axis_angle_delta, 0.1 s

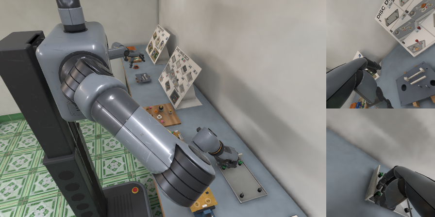R 544 -218 35, 6 0 -100, 99 -15 6, 15, tips 17 31 123, 25 62 124, 6 62 124, -13 41 66. L 314 752 134, 15 36 -92, -92 -30 -27, 96, tips 17 13 122, 29 -106 123, 6 -107 125, -18 -107 121. Base. Camera 151 -638 714, 21 78 -60, 97 -26 0

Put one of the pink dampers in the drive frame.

right position: 0.0 0.0 1.4; gripper: 1.6; thumb: 0.0 -0.1 0.0; index: 0.0 0.1 0.0; middle: 0.0 0.0 0.0; ring: 0.0 0.0 -0.1
left position: 0.0 0.0 0.0; thumb: 0.0 0.0 0.0; index: 0.0 0.0 0.0; middle: 0.0 0.0 0.0; ring: 0.0 0.0 0.0
base: 0.0 0.0 0.0
